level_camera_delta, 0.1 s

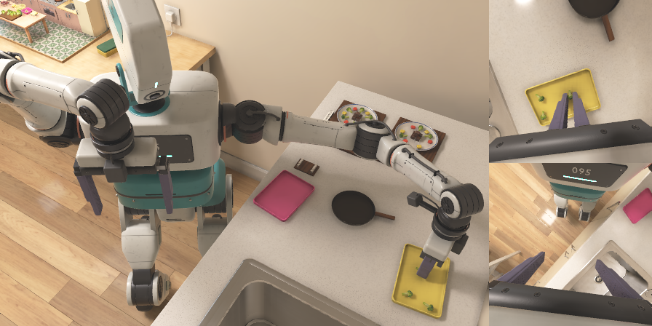R -219 713 551, 0 100 0, 100 0 2, 128. L 425 968 559, 0 100 0, 57 0 82, 12. Base. Camera 991, 0 73 68, 100 0 0

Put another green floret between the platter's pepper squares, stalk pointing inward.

L502492506500501500499 B500500500
